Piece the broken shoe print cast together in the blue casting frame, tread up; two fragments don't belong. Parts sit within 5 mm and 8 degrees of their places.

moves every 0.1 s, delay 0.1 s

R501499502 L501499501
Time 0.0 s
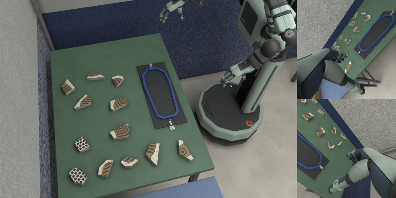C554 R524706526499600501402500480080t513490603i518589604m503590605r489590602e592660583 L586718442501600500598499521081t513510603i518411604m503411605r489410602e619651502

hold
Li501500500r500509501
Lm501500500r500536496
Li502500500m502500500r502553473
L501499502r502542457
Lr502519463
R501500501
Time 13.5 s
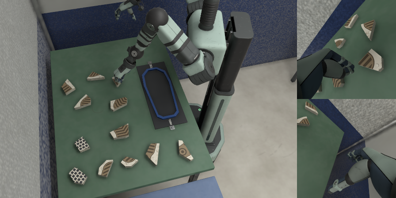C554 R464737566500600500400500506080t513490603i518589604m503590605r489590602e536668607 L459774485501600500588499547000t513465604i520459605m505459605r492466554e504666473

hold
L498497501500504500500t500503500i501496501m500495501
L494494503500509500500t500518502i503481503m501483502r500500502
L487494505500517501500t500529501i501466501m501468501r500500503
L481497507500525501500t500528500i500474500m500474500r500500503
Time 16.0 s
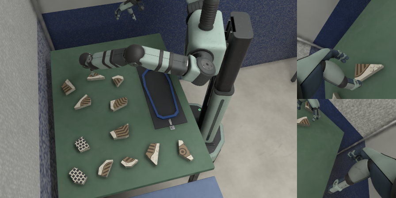C554 R464737566500600500400500506080t513490603i518589604m503590605r489590602e536668607 L419772504501600499528499404063t513498604i520423605m505423605r492466555e482694453

L504521504
L504522503
L503520501
L502514499
L501507499
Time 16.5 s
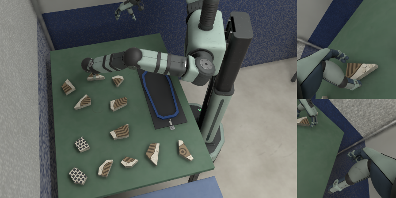C554 R463737566500600500400500506080t513490603i518589604m503590605r489590602e536668607 L420783506502600499528499404063t513498604i520423605m505423605r492466555e481701454

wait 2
L502499499
Lt500498500i500501500m500502500
Lt500494500i500504500m500505500
Li500504500m500505500
Lt500495500i500504500m500505500
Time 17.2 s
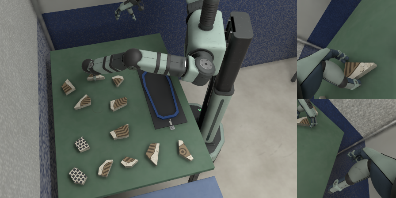C554 R464737566500600500400500506080t513490603i518589604m503590605r489590602e536668607 L420784506502600499528499404059t513496604i520424605m505425605r492466555e481702454

Lt500495500i500504500m500505500
Lt500495500i500504500m500505500
Lt500495500i500505500m500505500
Lt500501500i500505500m501500500
Li500505500m500499500
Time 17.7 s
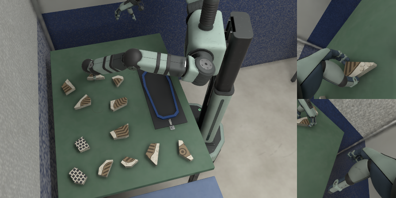C554 R464737566500600500400500506080t513490603i518589604m503590605r489590602e536668607 L420784505502600499528499404046t513489604i520431605m505432605r492466555e481702454

Lt500499500i501500500m500501500
Lt500491499i500502499m500505499r500500499
Lt501484498i499506499m500508498r500500497
Lt501481497i499509499m500509498
Lm500509498r500500498
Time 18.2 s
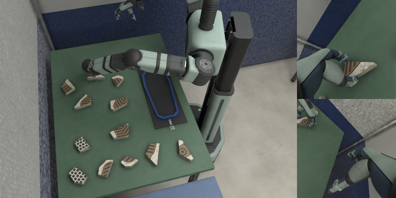C554 R464737566500600500400500506080t513490603i518589604m503590605r489590602e536668607 L420784505502600499528499404042t513488604i520434605m505433605r492466554e481702454

Lt501481497i499510499m500511498r500500498
Lr500500498
Lr500500498
Lr500500498
Lt501487498i499506499m500507498r500500498
L501494499r500499498
L501485499r500499498
L504476498500497501500m500507499
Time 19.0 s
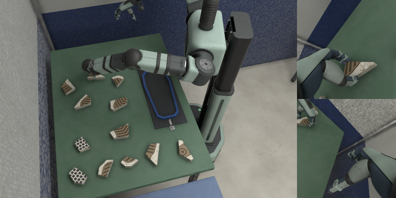C554 R463737566500600500400500506080t513490603i518589604m503590605r489590602e536668607 L420784506502600499528499404041t513488604i520435605m505434605r492466549e481702454

L510470496500490501500t500486498m500508499r500499499
L516473493500481500500t500484497i499507499m500509498
L522482490500474500500t501482497i499508499m500510498r500499499
L526492488500470500500t501481497i499509499e517465493
L526497487500469500500e516472496
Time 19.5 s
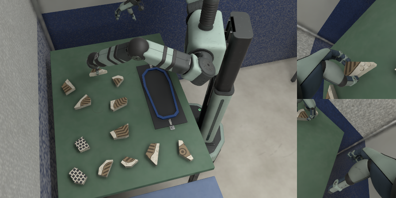C554 R464737566500600500400500506080t513490603i518589604m503590605r489590602e536668607 L426772503501600499551499414040t513487604i521435605m505434605r492464547e487683452

L526499487500468499500
L526499488500468499500
L527499487500468500500
L528499487499467500500
L528499487500467499500
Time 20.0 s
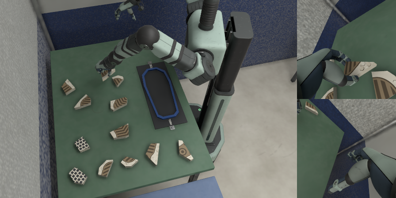C554 R463737566500600500400500506080t513490603i518589604m503590605r489590602e536668607 L439772496501600499590498457040t513487605i521435605m504434605r492464547e496670454

L527499488500467499500
L527500487500467499500
L527500487500468499500
L525501488501469499500
L522501489501472499500
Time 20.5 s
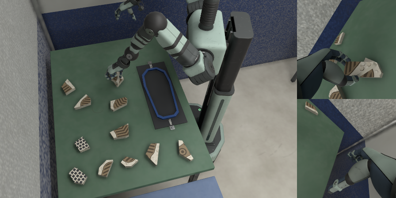C554 R464737566500600500400500506080t513490603i518589604m503590605r489590602e536668607 L454771488502600499599498516040t513487605i521435605m504434605r492464547e503664466

L518503491500478499500
L513505493500485499500
L507505496500492500500
L503502498500497500500
L501500499
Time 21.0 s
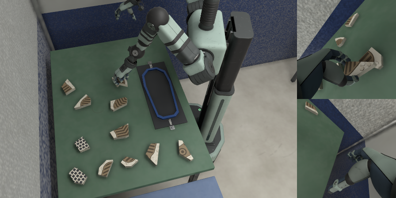C554 R464737566500600500400500506080t513490603i518589604m503590605r489590602e536667607 L461773485502600500587498549040t513487605i521435605m504434605r492464547e505665473

hold
hold
B497499500
B488497500
B475493500
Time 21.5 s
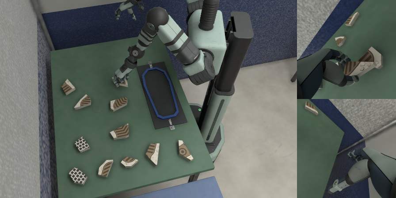C554 R464737566500600500400500506080t513490603i518589604m503590605r489590602e536668607 L462774485502600500587498550040t513487605i521435605m504434605r492464547e505665474

B462489500
Li497509498m501510497 B452487500
B444485500
B440484501
B440483501
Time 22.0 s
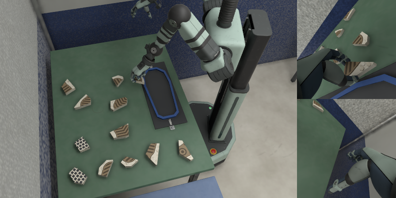C554 R489737571500600500400500506080t513490603i518589604m503590605r489590602e558667612 L487773490502600500587498550040t513487605i520435605m505434605r492464547e526665478

B442484500
B448486500
B456488500
B467491500
B480495500
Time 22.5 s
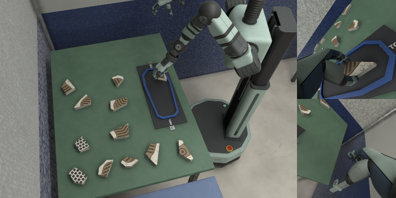C554 R517737577500600500400500506080t513490603i518589604m503590605r489590602e586667617 L515773495502600500587498550040t513487605i520435605m505434605r492464547e555666484

hold
hold
Lt500481496
hold
hold
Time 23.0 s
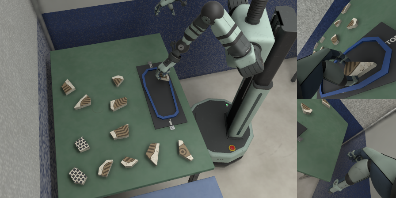C554 R518737577501600501400501506080t513490603i518589604m503590605r489590602e591667618 L516774495502600500587498550040t512487605i520435605m505434605r492464547e560666485

hold
L502499499
hold
hold
hold
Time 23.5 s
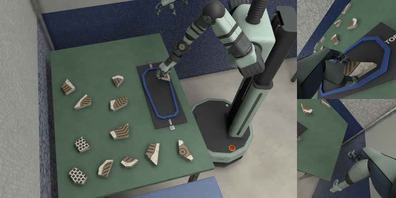C554 R520737577500600500400500506080t513490603i518589604m503590605r489590602e592668618 L517774496502600500587498550040t512487605i520435605m505434605r492464547e561665485

L500503498500499500500
L499508497
L499510497500499500500
L500509497e490510498
L501508498e489510496
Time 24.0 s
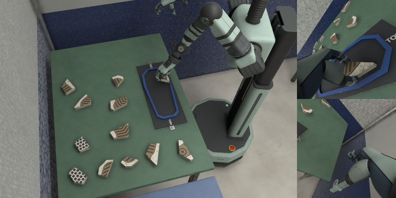C554 R520737577500600500400500506080t513490603i518589604m503590605r489590602e592668618 L517777495502600500586498551040t512487605i520435605m505434605r492464547e559668486

L501508499500500500500e490510497
L501508499e492510500
L502508500e494509502
L503506499
L504504499
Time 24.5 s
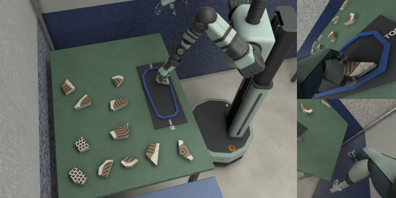C554 R520737577500600500400500506080t513490603i518589604m503590605r489590602e592668618 L517782495502600500586498551040t512487605i520435605m505434605r492464547e554672485

L503502499
L502501499
L502500499
hold
hold
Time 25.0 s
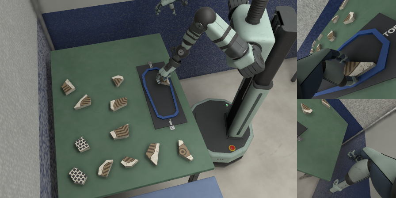C554 R519737577500600500400500506080t513490603i518589604m503590605r489590602e592668618 L518783495502600500586498551040t512487604i520435605m505434605r492464547e554673485

Lt501486497i499507499m501508498
Lt500495500i500502500m500503500
Lt500501500i500499500m500499500
hold
Li499499500m500499500
Lt500501500
Lt500503500i499497500m500497500
Lt500507500i500493500m501493500r500501502
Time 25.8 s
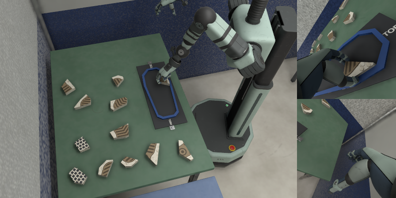C554 R520737577500600500400500506080t513490603i518589604m503590605r489590602e592668618 L518783495502600500586498551045t512489605i520433605m504431605r492464547e554673485

Lt501508500i500490500m501490500r500502505
Lt501505500i500494500m501495500r500502507
Li500498500m500499500r500501505
Li500501500r500500504
L501498499m500501500
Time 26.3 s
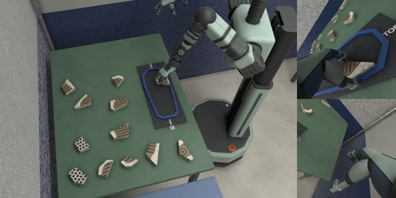C554 R520737577500600500400500506080t513490603i518589604m503590605r489590602e592668618 L518783495502600500586498551061t513497605i520424605m505423605r492466554e554673485

L501490499
L500481497
L497474487500498500500
L492474474500496500500
L486483460500494501500
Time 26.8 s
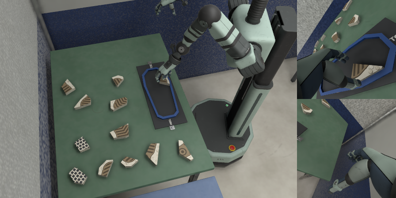C554 R520737577500600500400500506080t513490603i518589604m503590605r489590602e592668618 L517774492502600500585498553060t513497605i520425605m505424605r492466555e557668482

L483494450499493501500
L482500446499492500500
L482500445500492500500
L482500445500492501500
L482500445499492501500
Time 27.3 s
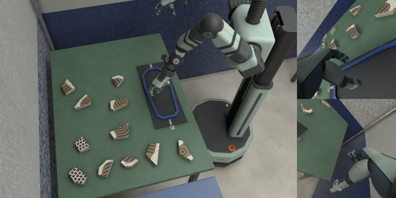C554 R519737577500600500400500506080t513490603i518589604m503590605r489590602e592668618 L507771465502600500577499564060t513497605i520425605m505424605r492466555e556665464

L483500445499492500500
L482500445499492500500
L482500444499492501500
L482499445499492501500e497512472
L483499446499492500500
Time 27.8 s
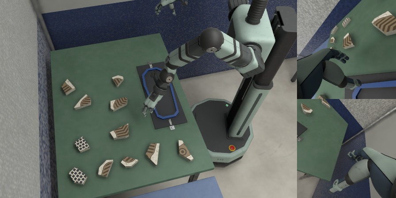C554 R519737577500600500400500506080t513490603i518589604m503590605r489590602e592668618 L497772437501600499567500574060t513497605i520425605m505424605r492466555e555669448

L483500446500492500500
L482499446500492501500
L483499446499492501500
L483499447499492500500
L483499446499492500500
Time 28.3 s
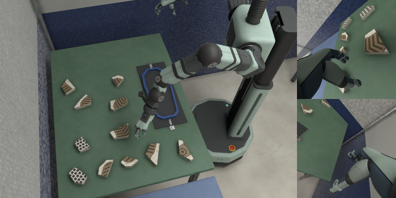C554 R520737577500600501400500506080t513490603i518589604m503590605r489590602e592668618 L487772408501600500555500584060t513497605i520425605m505424605r492466555e553677436

L483499447500492501500
L483498447499492501500
L485498454499493500500
L488498461499495500500
L491498470499496501500
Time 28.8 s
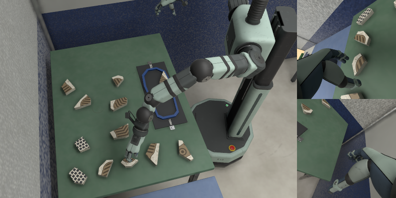C554 R519737577500600501400500506080t513490603i518589604m503590605r489590602e592668618 L478772381502600500543499590060t513497605i520425605m505424605r492466555e547692431

L493498479499497501500
L497498489
L500498497
hold
L502499501
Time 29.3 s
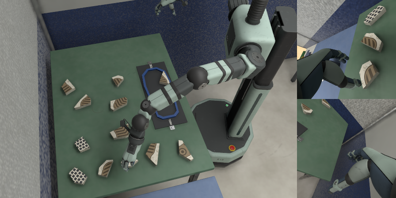C554 R520737577500600501400500506080t513490603i518589604m503590605r489590602e592668618 L475772374501600499540500592060t513497605i520425605m505424605r492466555e545702429

hold
hold
hold
L502498502
hold
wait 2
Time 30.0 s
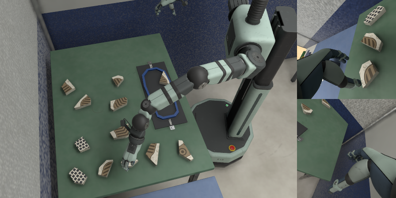C554 R520737577500600501400500506080t513490603i518589604m503590605r489590602e592668618 L475771374501600499540500592060t513497605i520425605m505424605r492466555e545701429

L499506505501499500500t500499500i500501500m500501500
L496514508
L495521509
L496523508
L498520505
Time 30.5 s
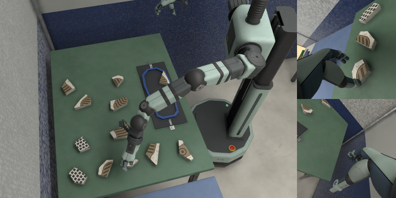C554 R519737577500600501400500506080t513490603i518589604m503590605r489590602e592668618 L473778377502600500539499592059t513496605i520425605m505425605r492466555e543706431

L501515502
L502507500
L502502500
hold
hold
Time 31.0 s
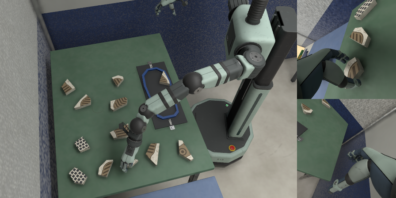C554 R520737577500600501400500506080t513490603i518589604m503590605r489590602e592668618 L472784377502600500539499592059t513496605i520425605m505425605r492466555e542712432

Lt500498500i500502500m500502500
Lt500495500i500505500m500505500
Li500505500m500505500
Lt500495500i500505500m500505500
Lt500496500i500505500m500505500
Lt500496500i500505500m500505500
Lt500496500i500505500m500505500
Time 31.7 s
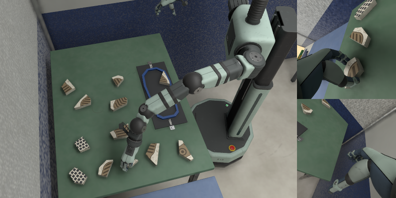C554 R520737577500600501400500506080t513490603i518589604m503590605r489590602e592668618 L472784377501600500539499592046t513490605i520432605m505432605r492466555e542712432

Lt500501500i501500500m500505500
Li500499500m500505500
Lm500505500
Lt500499500i499501500m500501500
Lt500491500i499504500m500503499r500500499
Lt501483498i499508499m500506498r500500497
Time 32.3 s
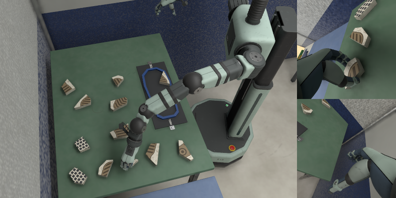C554 R520737577500600501400500506080t513490603i518589604m503590605r489590602e592668618 L472784377501600500539499592042t513491605i520434605m505439606r492466555e542712432

Lt501480497i500509499m500509497
L502497501r500500498
L502489501t501480496i499511498m500511496r500500498
L503479502r500500498
L507471509500501500500r500500498
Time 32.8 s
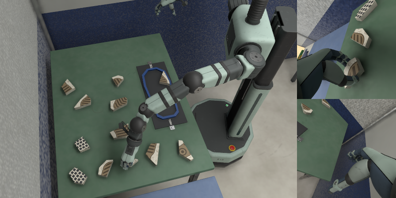C554 R519737577500600501400500506080t513490603i518589604m503590605r489590602e592668618 L472782377501600500539499592038t513488605i520436605m505439605r492466551e542711431

L514469519501504500500
L522479533501507500500r500500498
L529491545500510500500e521452495
L531498551500511500500
L531500551501511500500m500510497r500499499
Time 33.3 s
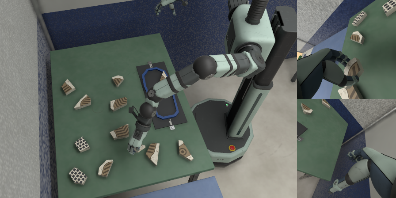C554 R520737577500600501400500506080t513490603i518589604m503590605r489590602e592667618 L482771393501600500550500587038t513488605i520436605m505440605r492466549e550687430

L532501551501511499500
L532500550501511499500
L532499551501511500500m499510497r500499499
L532499551501511500500
L532500549500511500500
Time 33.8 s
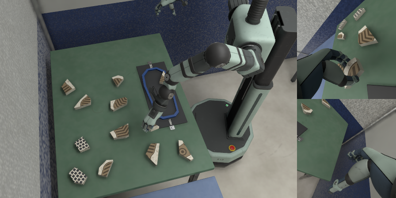C554 R520737577500600501400500506080t513490603i518589604m503590605r489590602e592667618 L499771419501600500566500575038t513488605i520436605m505440605r492465548e559672432

L531500548500510499500
L529500544501509499500
L525502539501508500500
L517506526501506500500
L510509514
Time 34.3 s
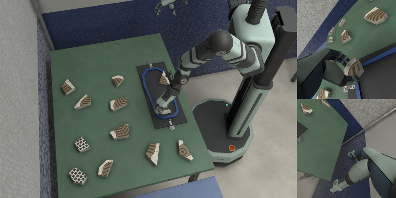C554 R520737577500600501400500506080t513490603i518589604m503590605r489590602e591667618 L513772442501600500578500562038t513488605i520436605m505440605r492464547e561665441

L504506505500501499500
L502502501500501500500
hold
hold
hold
